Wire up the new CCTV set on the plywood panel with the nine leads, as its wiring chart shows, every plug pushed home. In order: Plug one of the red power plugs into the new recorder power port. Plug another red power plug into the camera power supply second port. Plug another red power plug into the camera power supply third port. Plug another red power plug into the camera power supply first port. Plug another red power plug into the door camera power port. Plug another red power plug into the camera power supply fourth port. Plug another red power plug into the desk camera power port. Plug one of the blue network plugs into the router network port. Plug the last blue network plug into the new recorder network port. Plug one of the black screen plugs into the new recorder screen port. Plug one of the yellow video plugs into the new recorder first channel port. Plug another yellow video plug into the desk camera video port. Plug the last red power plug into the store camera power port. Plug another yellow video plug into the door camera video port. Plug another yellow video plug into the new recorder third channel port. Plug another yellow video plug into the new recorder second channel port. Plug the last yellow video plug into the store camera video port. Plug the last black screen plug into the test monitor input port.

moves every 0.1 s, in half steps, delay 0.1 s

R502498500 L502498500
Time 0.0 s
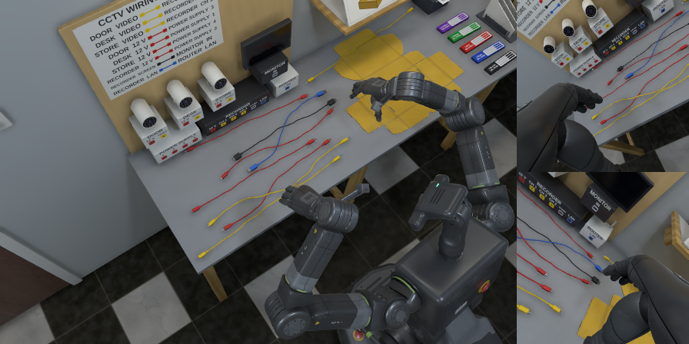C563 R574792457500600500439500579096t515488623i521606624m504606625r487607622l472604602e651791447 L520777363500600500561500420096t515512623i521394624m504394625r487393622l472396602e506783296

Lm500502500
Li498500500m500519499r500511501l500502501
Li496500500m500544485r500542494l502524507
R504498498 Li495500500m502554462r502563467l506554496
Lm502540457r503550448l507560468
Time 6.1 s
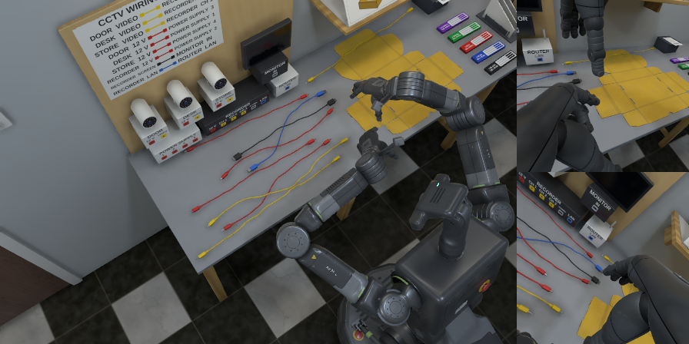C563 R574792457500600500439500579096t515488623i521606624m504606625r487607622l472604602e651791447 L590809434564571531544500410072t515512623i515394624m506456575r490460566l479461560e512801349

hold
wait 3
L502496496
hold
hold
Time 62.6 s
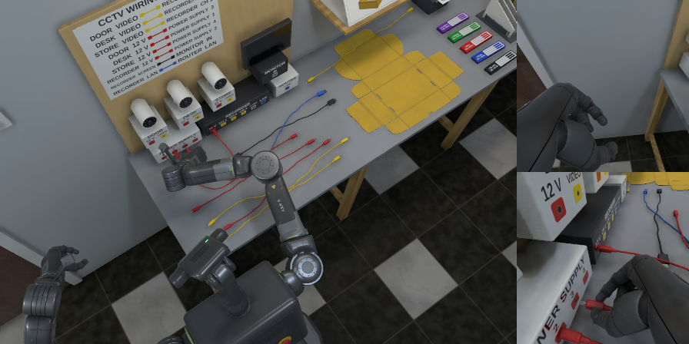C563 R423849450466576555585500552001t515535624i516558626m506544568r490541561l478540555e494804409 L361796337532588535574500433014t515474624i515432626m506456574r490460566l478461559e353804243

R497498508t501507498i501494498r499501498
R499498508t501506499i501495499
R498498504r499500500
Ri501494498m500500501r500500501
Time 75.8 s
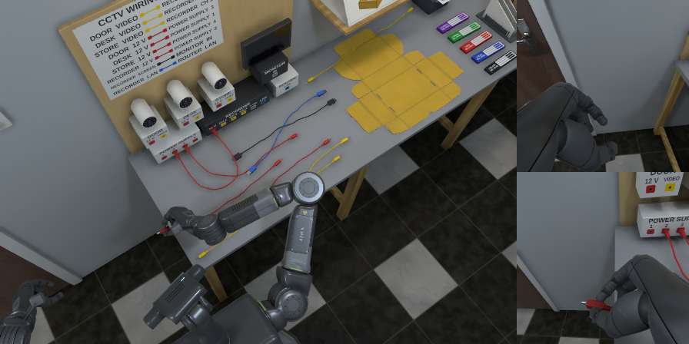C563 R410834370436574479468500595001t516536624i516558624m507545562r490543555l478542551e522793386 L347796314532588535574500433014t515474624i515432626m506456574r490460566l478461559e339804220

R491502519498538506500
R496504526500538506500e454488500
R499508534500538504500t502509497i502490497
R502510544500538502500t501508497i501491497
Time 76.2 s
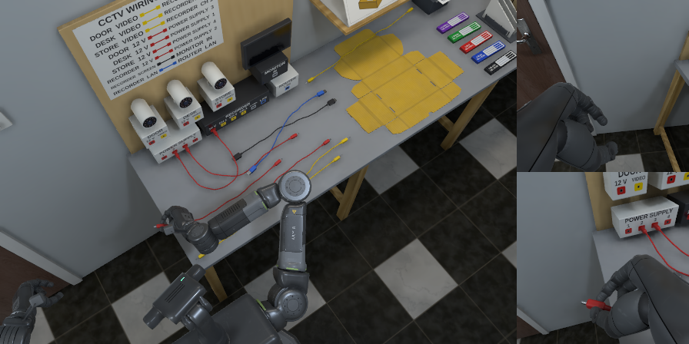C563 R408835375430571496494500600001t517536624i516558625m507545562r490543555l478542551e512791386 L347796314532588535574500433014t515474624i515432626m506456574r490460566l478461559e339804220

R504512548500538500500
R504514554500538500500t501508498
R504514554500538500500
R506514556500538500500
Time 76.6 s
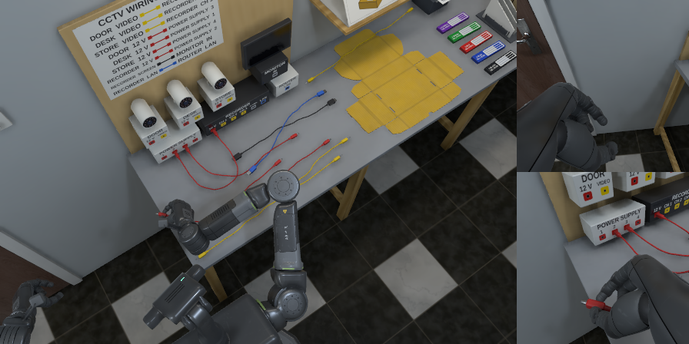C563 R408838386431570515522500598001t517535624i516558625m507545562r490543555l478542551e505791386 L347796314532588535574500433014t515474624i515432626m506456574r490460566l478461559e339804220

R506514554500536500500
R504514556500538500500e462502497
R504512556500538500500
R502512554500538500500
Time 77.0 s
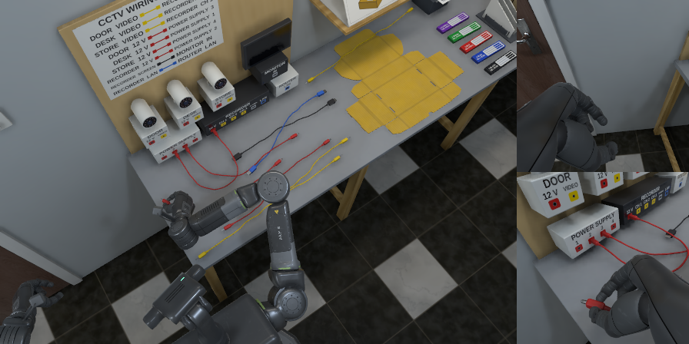C563 R409841399437571533547500588001t518535624i516558625m507545562r490543555l478542551e498792386 L347796314532588535574500433014t515474624i515432626m506456574r490460566l478461559e339804220

R504514554500538500500
R504514556500538500500
R505512558500536500500
R501516566500532500500t500508497
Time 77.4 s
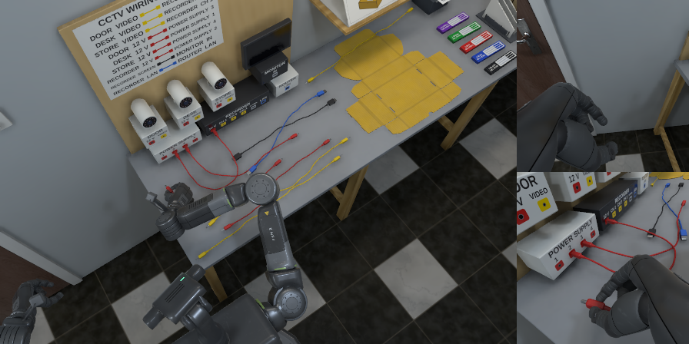C563 R409844411449571549569500572001t518535624i516558625m507545562r490543555l478542551e490795386 L347796314532588535574500433014t515474624i515432626m506456574r490460566l478461559e339804220

R498518574500528500500
R496518575502518500500t500510497i502490497
R491514569t500512496i502488496
R486506555t501514495i503486494 L504496498
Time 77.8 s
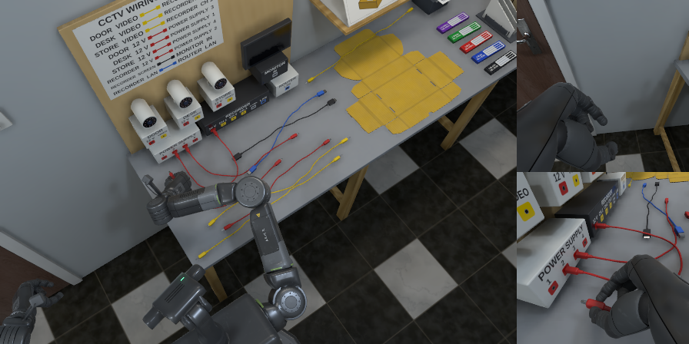C563 R409848426460571558582500557001t517535624i516558625m507545562r490543555l478542551e483799386 L347796314532588535574500433014t515474624i515432626m506456574r490460566l478461559e339804220

R485500539t501516494i503483493
R490498521t501519493i503481492
Rt501512496i501488496
Rt500508498i501492498
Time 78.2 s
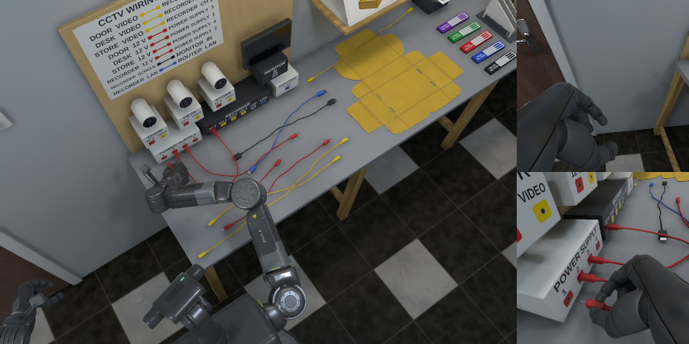C563 R406850435460571558582500557000t517536624i516557624m507545562r490543555l478542551e480802385 L347796314532588535574500433014t515474624i515432626m506456574r490460566l478461559e339804220

Ri501492497
hold
R498496504
R493496513
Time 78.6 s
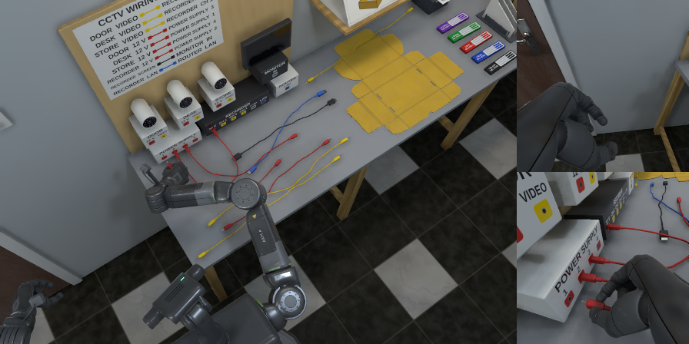C563 R406850435460571558582500557001t517535624i516558625m507545562r490543555l478542551e480802385 L347796314532588535574500433014t515474624i515432626m506456574r490460566l478461559e339804220

R491496515
R493498513
R495498510
R497498508
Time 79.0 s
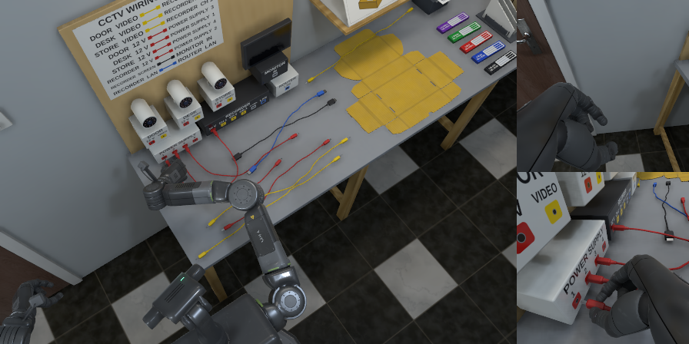C563 R404849438460571558582500557001t517535624i516558625m507545562r490543555l478542551e478803385 L347796314532588535574500433014t515474624i515432626m506456574r490460566l478461559e339804220

R497498508
R498498506
R498498504
Rt502510497i501491497
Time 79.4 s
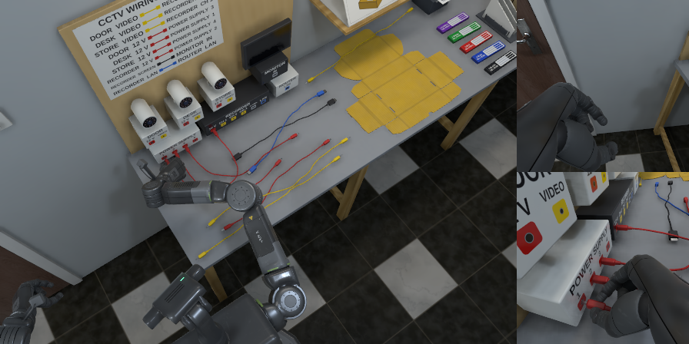C563 R403850440460571558582500557001t516535624i516558625m507545562r490543555l478542551e477803384 L347796314532588535574500433014t515474624i515432626m506456574r490460566l478461559e339804220

Rt503512496i502488496
Rt503515495i502486495
Rt503517494i503484494
Rt504522491i504479490m500500501
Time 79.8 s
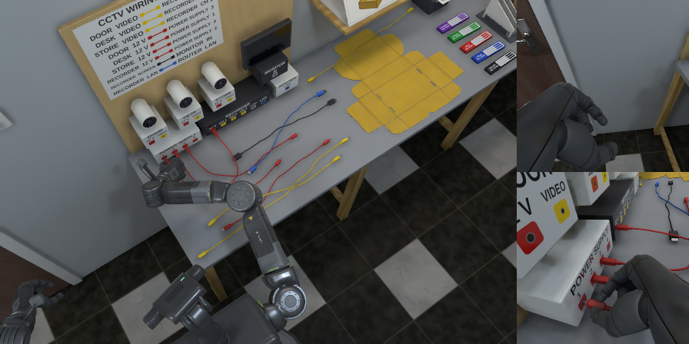C563 R403850440460571558582500557001t516536624i516558625m507545562r490543555l478542551e477803384 L347796314532588535574500433014t515474624i515432626m506456574r490460566l478461559e339804220

R500496502t504524490i505476489
R500494504498502502500t504525489i505475488
R498494506496506506500t504526488i505474487
R494494506495512508500t504527488
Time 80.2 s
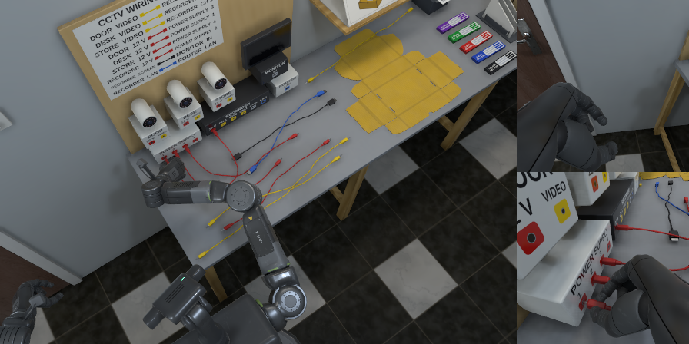C563 R403849440460571558583500556000t516536624i516557624m507545563r490543555l478542551e476803384 L347796314532588535574500433014t515474624i515432626m506456574r490460566l478461559e339804220

R493496509495516510500
R493498511495516510500t505526488
R493500513495510508500
R493500513496506504500
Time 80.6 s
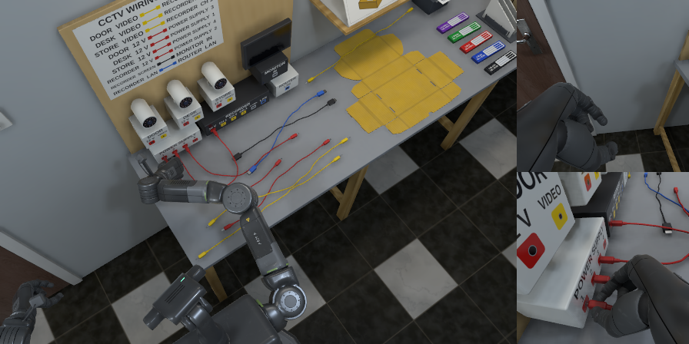C563 R402849441461571559587508548000t515537623i516557624m507545563r490543555l478542551e473805383 L348796314532588535574500433014t515474624i515432626m506456574r490460566l478461559e339804220

hold
hold
R497500508502500502500t508525488
hold
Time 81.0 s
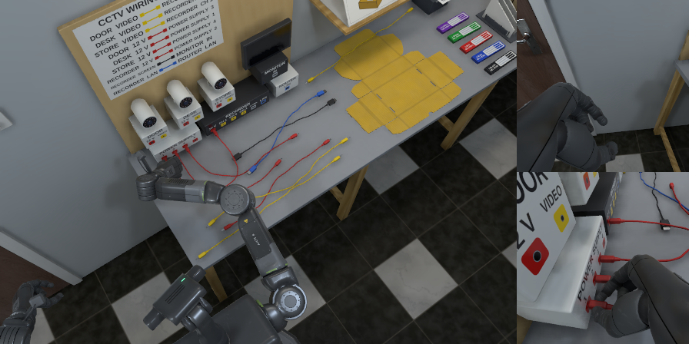C563 R401849442462571559589510545000t514537623i516558625m507545563r490543555l478542551e471805382 L348796314532588535574500433014t515474624i515432626m506456574r490460566l478461559e339804220

hold
R500498502
R504498498500500500500t506519492i504479491
Rt502507498i501493498
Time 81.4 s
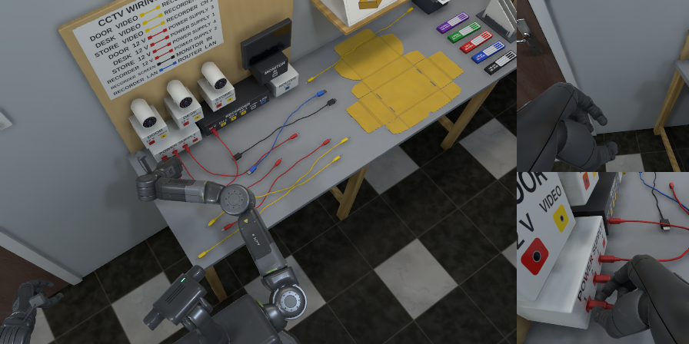C563 R401849442462571559589510545000t515537623i516558625m507545563r490543555l478542551e472805382 L347796314532588535574500433014t515474624i515432626m506456574r490460566l478461559e339804220

Rt499500500i500501500
Rt499499500i500501500
R502498500t500499500i500501500
Rt500498500i500501500
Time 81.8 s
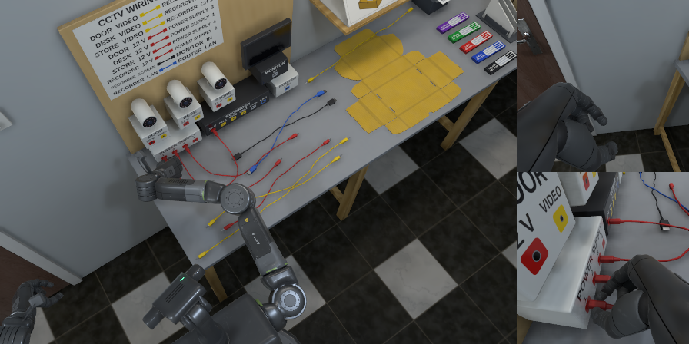C563 R401849441462571559589510545002t514536623i516560625m507545563r490543555l478542551e472805383 L347796314532588535574500433014t515474624i515432626m506456574r490460566l478461559e339804220

Rt500493500i499505500m500499502r500499502l500499501
Rt500492501i499508500m500501504l500500503
Ri499506500m500500505r500499505l500499504
Ri500502500m500499503l501498506
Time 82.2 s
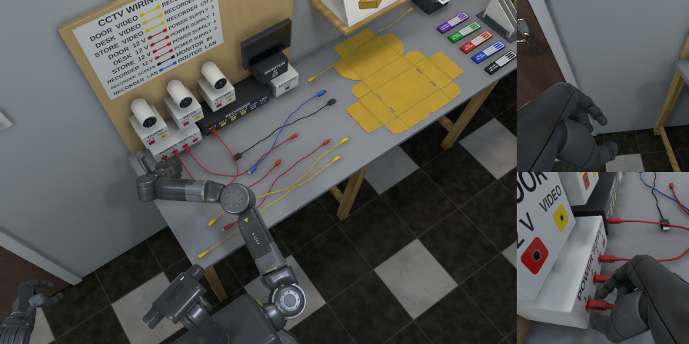C563 R401849441462571559589510545012t514529624i515567625m507545566r490542557l478542553e472805383 L347796314532588535574500433014t515474624i515432626m506456574r490460566l478461559e339804220

Rm500497505r500499507
Rl500500502
Rm499499504r500499503l500500502
Rr500500502
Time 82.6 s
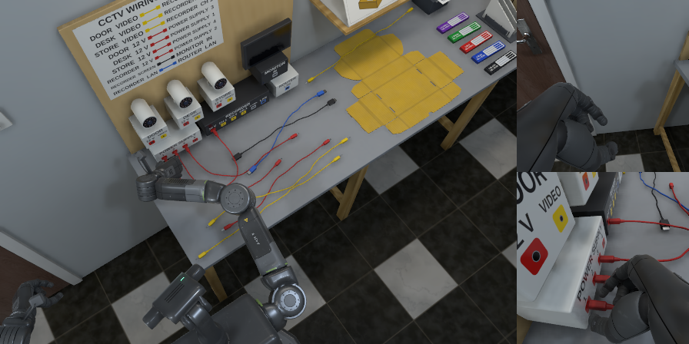C563 R401849441462571559589510545013t514527624i515567625m507542572r490540565l478540558e472805383 L347796314532588535574500433014t515474624i515432626m506456574r490460566l478461559e339804220

Rm500501502
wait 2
R517484481m500501501l501499500
R531470461500498500500
R546458452500488498500
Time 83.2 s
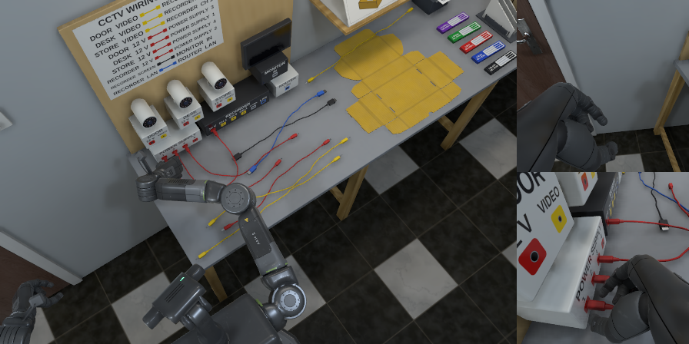C563 R402848440462571559589510545014t514527624i515567625m507543574r490540566l479539559e473804383 L347796314532588535574500433014t515474624i515432626m506456574r490460566l478461559e339804220

R558452453500478496500
R565450459500470494500
R563454465497464492500
R562456467497462490500
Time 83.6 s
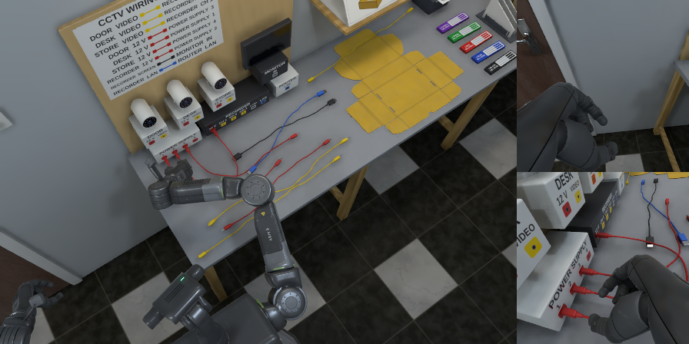C563 R413839431456572554582507557014t514527624i515567625m507544574r490540566l479539559e490796386 L347796314532588535574500433014t515474624i515432626m506456574r490460566l478461559e339804220

R564454469499462490500
R562454469499462492500
R562454469499464492500
R562456469499464492500e597490482
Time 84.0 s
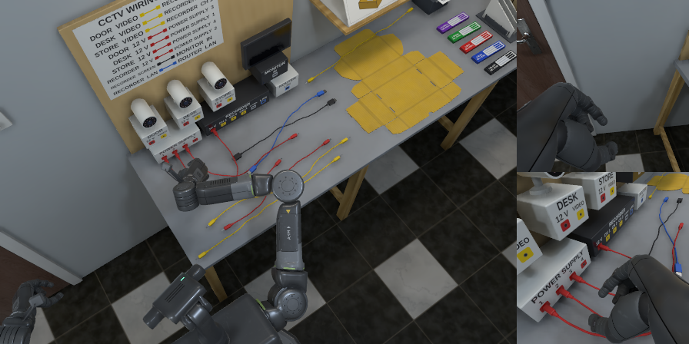C563 R425830423448575540564503577014t514527624i515567625m507544574r490540566l479539559e512791386 L347796314532588535574500433014t515474624i515432626m506456574r490460566l478461559e339804220

R562456471499464492500 L502498500
R562454471499462492500
R560454471499462492500
R560456469499464492500
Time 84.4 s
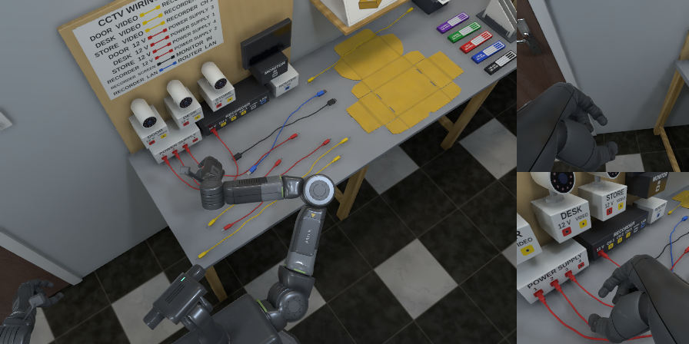C563 R437821417444579525541500591014t514527624i515567625m507544574r490540566l479539559e532791382 L347796314532588535574500433014t515474624i515432626m506456574r490460566l478461559e339804220

R560456469499464492500
R560456469499464490500
R560454469499462490500
R560454469499462492500
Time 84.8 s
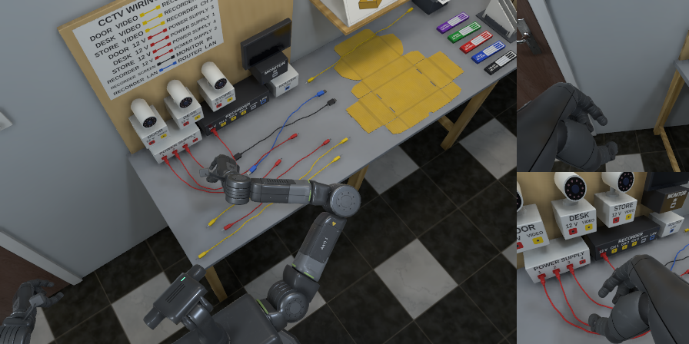C563 R449812410444582510516499599014t514527624i515567625m507544574r490540566l479539559e549795376 L347796314532588535574500433014t515474624i515432626m506456574r490460566l478461559e339804220

R558454469499462492500
R556456469499464492500
R554458472499466492500e527524486
R550464474499468492500e515522493
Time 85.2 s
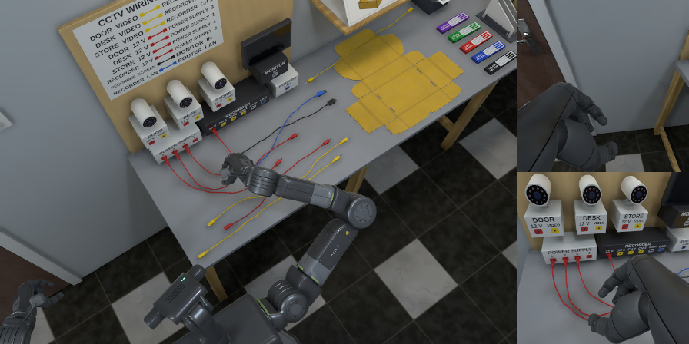C563 R461803403448585495489499599014t514527624i515567625m507544574r490540566l479539559e559800371 L348796314532588535574500433014t515474624i515432626m506456574r490460566l478461559e339804220

R542468479499472492500e512516495
R533474481500478494500
R525480486500484496500
R515488491
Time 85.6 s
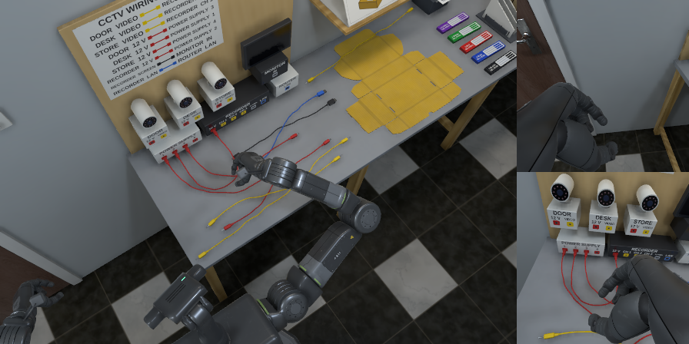C563 R471797398454588485470500595014t514527624i515567625m507544574r490540566l479539559e562804369 L348796314532588535574500433014t515474624i515432626m506456574r490460566l478461559e339804220

hold
hold
hold
hold
hold
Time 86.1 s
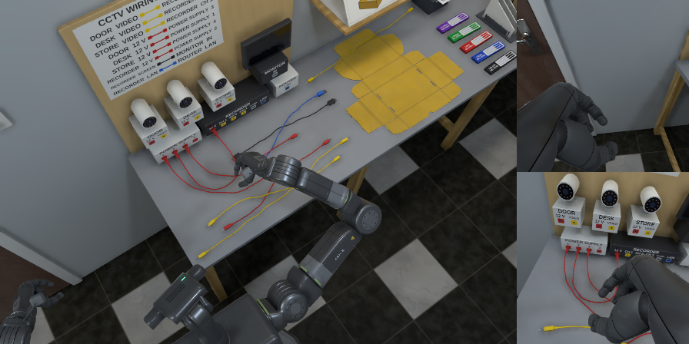C563 R472796397456588484466500594014t514527624i515567625m507544574r490540566l479539559e562804369 L348796314532588535574500433014t515474624i515432626m506456574r490460566l478461559e339804220

R500496498
hold
R500498498
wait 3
B500498500
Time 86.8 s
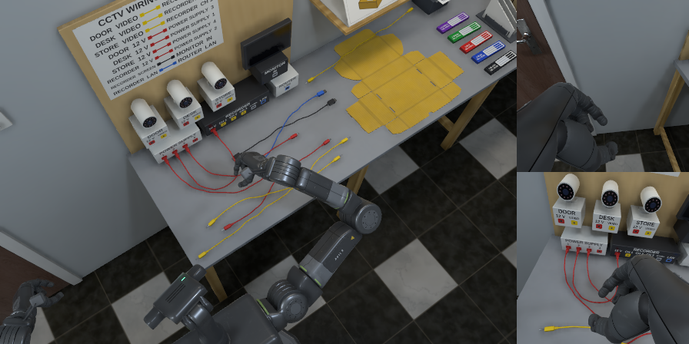C563 R472796397456588484466500594014t514527624i515567625m507544574r490540566l479539559e562804369 L348796314532588535574500433014t515474624i515432626m506456574r490460566l478461559e339804220

B500493501
B501485502
B501477503
B501469504
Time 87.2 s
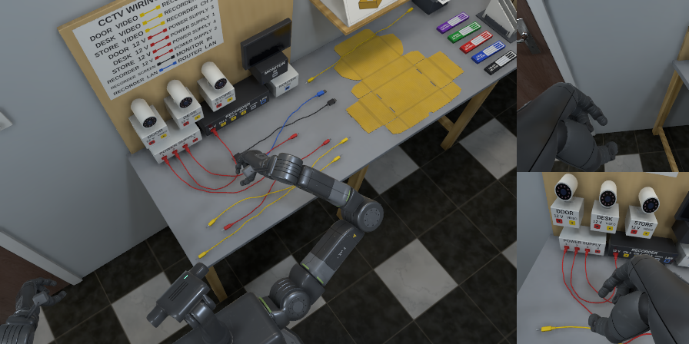C563 R474795399456588484466500594014t514527624i515567625m507544574r490540566l479539559e564804371 L350796316532588536574500433014t515474624i515432626m506456574r490460566l478461559e342804222

B501462504
B502455505
B502450506
B502444507
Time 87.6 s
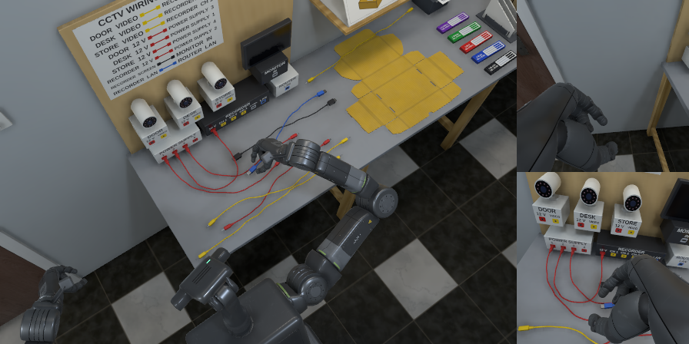C563 R487796410456588483465500594014t514527624i515567625m507544574r490540566l479539559e576804381 L364796325531588536575500434014t515474624i515432626m506456574r490460566l478461559e355804230

B502439507
B502435507
B503433508
B503431508
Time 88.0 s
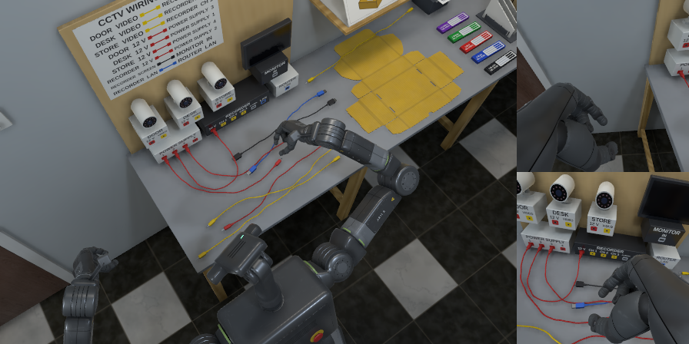C563 R506796426456588482463500593014t514527624i515567625m507544574r490540566l479539559e594804399 L385796338530588537577500436014t515474624i515432626m506456574r490460566l478461559e377804242

B503429508
B503430508
B503430508
B502433508
